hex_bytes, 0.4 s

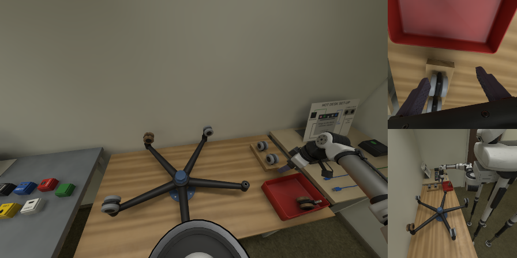R 443 546 350, -15 97 21, -83 -1 -56, 79. Base. Camera 1400, 0 66 75, 100 0 0

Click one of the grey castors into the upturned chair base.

4C95BC8908A3A42CB3491800800800
